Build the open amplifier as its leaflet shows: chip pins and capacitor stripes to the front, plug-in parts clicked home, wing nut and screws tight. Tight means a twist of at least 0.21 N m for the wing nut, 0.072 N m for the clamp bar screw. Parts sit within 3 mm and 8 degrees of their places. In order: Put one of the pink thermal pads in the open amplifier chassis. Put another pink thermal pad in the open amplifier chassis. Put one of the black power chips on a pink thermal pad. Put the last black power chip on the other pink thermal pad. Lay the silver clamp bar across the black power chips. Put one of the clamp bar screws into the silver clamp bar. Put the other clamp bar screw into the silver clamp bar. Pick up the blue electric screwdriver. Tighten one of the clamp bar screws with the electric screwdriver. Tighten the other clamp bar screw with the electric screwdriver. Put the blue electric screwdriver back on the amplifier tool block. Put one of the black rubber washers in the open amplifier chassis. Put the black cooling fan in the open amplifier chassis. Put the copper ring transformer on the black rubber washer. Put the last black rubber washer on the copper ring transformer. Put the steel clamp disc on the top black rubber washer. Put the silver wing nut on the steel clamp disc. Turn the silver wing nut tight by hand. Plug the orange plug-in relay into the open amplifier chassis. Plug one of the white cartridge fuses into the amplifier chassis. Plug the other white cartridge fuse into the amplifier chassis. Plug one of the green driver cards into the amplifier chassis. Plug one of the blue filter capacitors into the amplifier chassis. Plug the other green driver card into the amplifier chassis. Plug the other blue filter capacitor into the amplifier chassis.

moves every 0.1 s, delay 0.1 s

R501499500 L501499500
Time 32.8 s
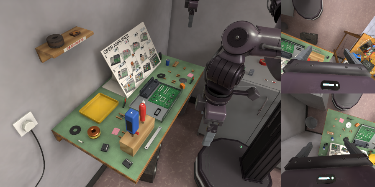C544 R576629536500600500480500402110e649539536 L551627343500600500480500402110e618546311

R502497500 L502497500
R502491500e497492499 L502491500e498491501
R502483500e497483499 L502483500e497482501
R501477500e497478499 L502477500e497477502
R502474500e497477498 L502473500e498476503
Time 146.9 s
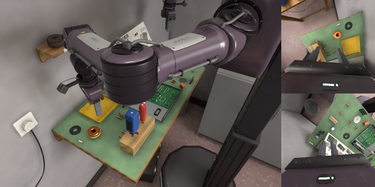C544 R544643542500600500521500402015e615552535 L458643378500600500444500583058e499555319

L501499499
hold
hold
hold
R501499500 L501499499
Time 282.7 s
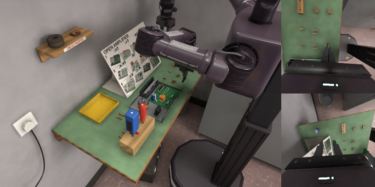C544 R540659551500600499580500440031e613573542 L565683478516596525584501445001e510591409

R472514526 L465500478
R481529517 L467501481500499500500
R493541508 L472502483500499500500
R501548501501501500500 L477504486500499500500
R502544497 L482506488
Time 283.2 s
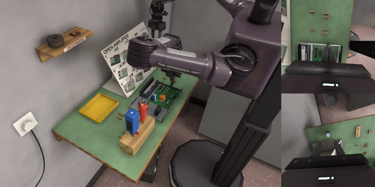C544 R529673562500600499580499440041e598581537 L546684468515595526585500447001e504589391

R501537497 L486508490
R500526498 L491510494
R501518498 L495511496
R501510498 L498507498
R501504499
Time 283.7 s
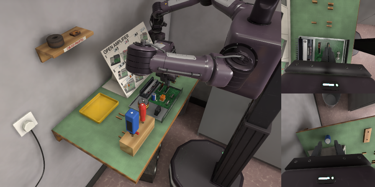C544 R529690561501600500579499439041e596591538 L540690465515596525585500448001e503592385

hold
hold
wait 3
R502499499
R502499498
L501499500
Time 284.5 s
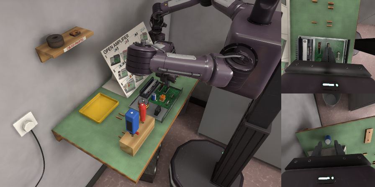C544 R529690561500600500579500439041e595591539 L540690465515596525585500448001e503592385

hold
hold
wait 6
L500501498
L500502498500499500500
L499503499
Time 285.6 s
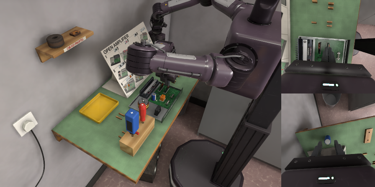C544 R529690561500600500579500439041e596591539 L540690465515596525585500448001e503592385

L500504499
L500504499
L500504499
L501504499
L501504499
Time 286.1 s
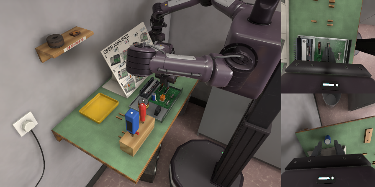C544 R529690561500600500579500439041e596591539 L539692465515596525586500448001e503594385

R501499499 L500505499
L500506499
L500500499
hold
hold
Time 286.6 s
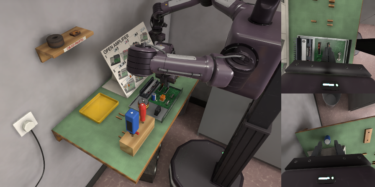C544 R530690561500600500579500439041e595591538 L540692465515596525586500448001e503594386

R501498498
hold
hold
L500499499
L501498499
hold
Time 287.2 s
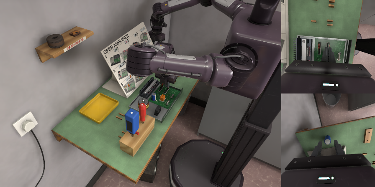C544 R529690561500600500579500439041e596591539 L540692465515596525586500448001e503594386

hold
R500507499 L500498499500500500514
R499515500e491518496 L500498499500500500508
R500518499
R501515499
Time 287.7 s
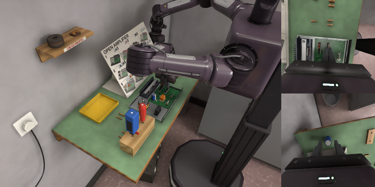C544 R529694561500600500579500439041e594594538 L540692465515596525586500448005e503594386

R501507499
hold
R502499498
R502499498500500500476
hold
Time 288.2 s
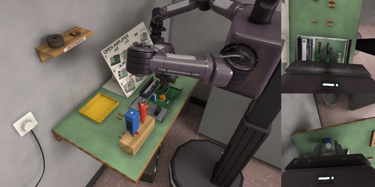C544 R529698561500600500579500439041e594597538 L539692465515596525586500448007e503593386

hold
hold
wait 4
R501499499500500500490
hold
hold
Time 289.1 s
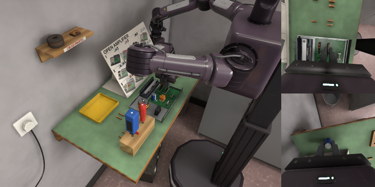C544 R529698562500600500579499439024e594597538 L539692465515596525586500448007e503594386

L501500498
hold
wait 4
R505489497 L497489497
R512479496 L491481494499500501500
R524473494 L475482487498500502500
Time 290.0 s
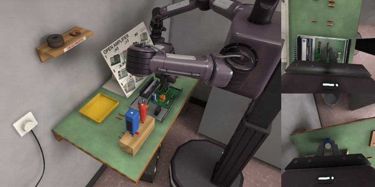C544 R529697561501600500579499439023e595596539 L539690465515596525586500448007e503593384

R535472489 L460487480496500502500
R534472477500498500500 L448491474494500503500
R526474463500495500500 L444494470493500504500
R516478450500487500500 L444496465492500504500
R507481442500478499500e500486497 L448497459492500505500e504490487
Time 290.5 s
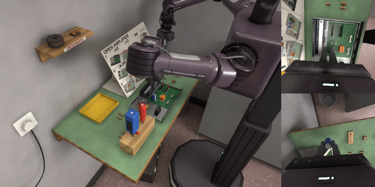C544 R544682551499600500581501442023e614587546 L516684455510598517586500448007e504586374

R504482438500472499500e490485493 L453498454493500505500e505490483
R503482437500469499500e486486492 L458498450493500504500
R503483438499466500500e483487490 L465499449493500504500
R502484439499464500500 L470499451495500504500
R499489439500463499500 L476500457497500502500
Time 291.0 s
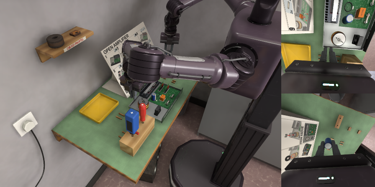C544 R546672518500600501600500491023e612579544 L490683430502600503586500448007e507582363

R494496439500463499500 L481499465498500501500e504511481
R487505439499463500500 L487500475
R481511442499464500500e455499467 L492500483
R479515445500467500500e455501462 L496499492
R478517446499469501500e458505459
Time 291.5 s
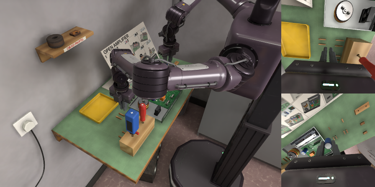C544 R539672485501600501581499559023e591576531 L480683413500600501586500448007e510585351

R479519448499473501500
R481521452500478501500
R485526463500488501500
R489528475499496501500
R495526489
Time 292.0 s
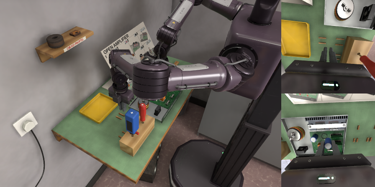C544 R527684459500600501548499588023e571581509 L479683412500600500586500448007e510585351

R500521499
R502511502
R502503501
hold
hold
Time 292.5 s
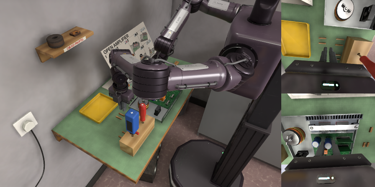C544 R526693456500600500547500588023e568587506 L480683413500600500586500448007e510585351

R501499501 L501499500
hold
R501499502 L502498502
R501499503 L502498502
hold
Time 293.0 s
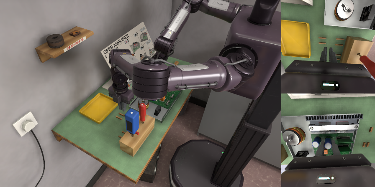C544 R525693456500600500547500588023e568587506 L479683413500600500586500448007e510585351

hold
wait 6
R502500500
R502502500
R502503500
R502503501
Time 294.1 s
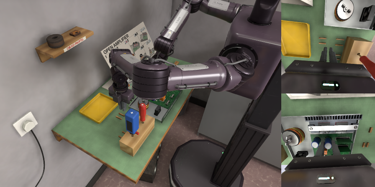C544 R526694456500600500547500588023e568588506 L480683413500600500586500448007e510585351

R502504501
R501504500
R501503500
R502503500
R502505500500500500500
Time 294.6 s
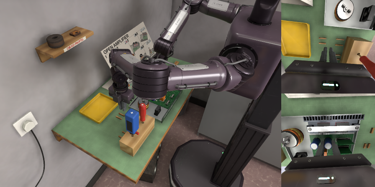C544 R525696456500600500547500588023e567589506 L480683413500600500586500448007e510585351

R502506500
R501499500
hold
hold
hold
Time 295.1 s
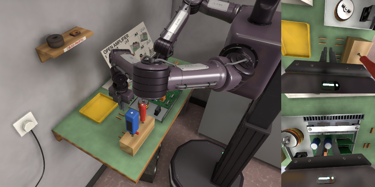C544 R525696456500600500547500588023e567589506 L479683413500600500586500448007e509585351

hold
hold
R502499500
R502498500
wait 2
R502498500500500500515 L502490500
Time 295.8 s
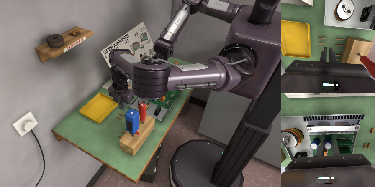C544 R525696456500600500547500588023e567589506 L479683413500600500586500448007e510585351

R502498500500500500508 L502482500
L502481500
L502485500
L502491501
R501497501
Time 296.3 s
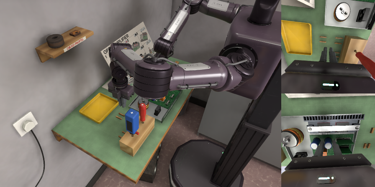C544 R526695456500600500547500588034e567589506 L480676413500600500586500448007e511583350

R501488501
R501478505 L501500500
R499473519
R497472533
R496475546
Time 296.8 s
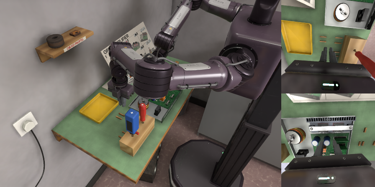C544 R525687460500600500547500588031e570584509 L480675413500600500586500448007e511582350

R494478554
R494482554
R495485549e516489515
R496487541
R496489533
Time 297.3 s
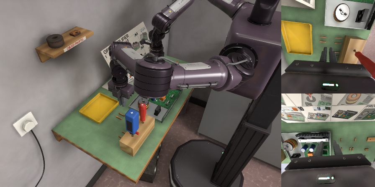C544 R522676487500600500547500588031e582576522 L480675413500600500586500448007e511583350

R498492525
R499494517
R501497508
R501499503
hold
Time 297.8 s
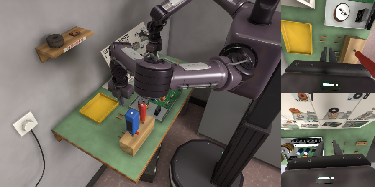C544 R521672499500600500547500588031e586574525 L480675413500600500586500448007e511583350

hold
hold
hold
R502500499
hold
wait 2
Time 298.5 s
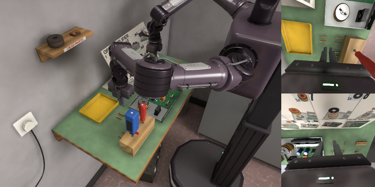C544 R521673499500600500547500588031e586574525 L480675413500600500586500448007e511583350

R502499500500500500529 L501499500500500500540
L501499500500500500540
L502499500500500500540
L502499500500500500540
L501499501500500500540
L501499501500500501540
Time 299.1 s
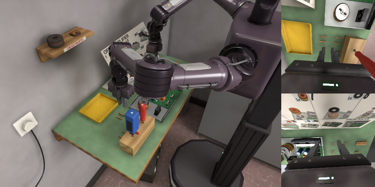C544 R521673499500600500547500588060e586574525 L480675413500600500586500448026e511583350

L502499500500500501527
hold
hold
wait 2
L501499501
hold
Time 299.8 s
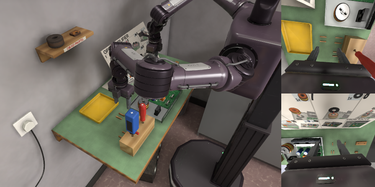C544 R521673499500600500547500588060e586574525 L480675413500600500586501448060e511583349

hold
hold
hold
hold
hold
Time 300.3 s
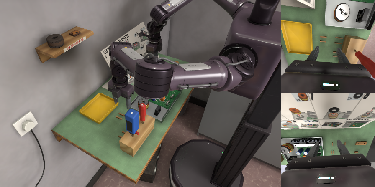C544 R521673499500600500547500588060e586574525 L479675413500600500586501448060e511583350

hold
hold
